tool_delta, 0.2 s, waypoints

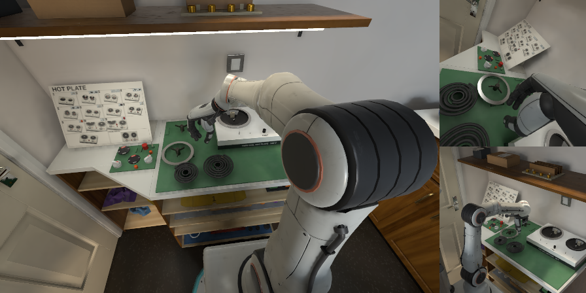R -79 518 556, 0 100 1, -85 -1 52, 26, tips 22 43 176, 33 90 178, 9 90 178, -14 57 94, -30 56 84. Base. Head -7 46. Camera 631, 0 72 70, 100 0 0

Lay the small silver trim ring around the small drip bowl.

R548522510501501501501i500500500m500500500r500500500l500500499
